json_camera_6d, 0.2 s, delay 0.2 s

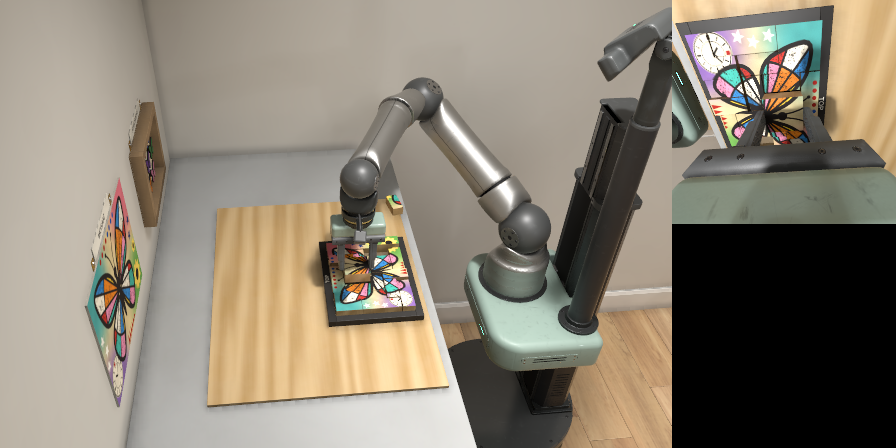R 45 84 1476, -1 78 63, -99 6 -8, 54. Base. Camera 1066, 1 -78 -63
{"arm": {"position": [0.045, 0.084, 1.476], "rotation": [0.103, 0.629, -0.771, -0.995, 0.059, -0.084], "gripper": 0.054}, "base": [0.000, 0.000, 0.000]}

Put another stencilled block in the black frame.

{"arm": {"position": [0.045, 0.088, 1.481], "rotation": [0.102, 0.629, -0.771, -0.995, 0.059, -0.084], "gripper": 0.048}, "base": [0.000, 0.000, 0.000]}
